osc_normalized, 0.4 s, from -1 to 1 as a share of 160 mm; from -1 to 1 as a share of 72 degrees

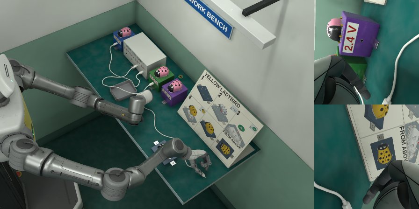R 860 -412 45, 20 -60 -77, 95 31 0, 11, tips 15 32 134, 16 70 135, 7 47 80, -11 43 71. L 706 94 47, -18 63 -76, -96 -27 0, 11, tips 15 -31 134, 17 -70 136, 7 -47 80, -11 -44 71. Base. Camera 276 -1080 1661, 25 55 -80, 94 -34 6

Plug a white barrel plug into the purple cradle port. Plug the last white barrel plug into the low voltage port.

[-0.003, 0.001, -0.023, 0.000, 0.000, -0.007, 0.79, 0.000, 0.000, 0.000, 0.000, 0.000, 0.000, 0.000, 0.000, 0.000, 0.000, 0.000, 0.000, -0.001, 0.000, -0.026, -0.001, 0.000, 0.007, 0.79, 0.000, 0.000, 0.000, 0.000, 0.000, 0.000, 0.000, 0.000, 0.000, 0.000, 0.000, 0.000, 0.000, 0.000, 0.000]
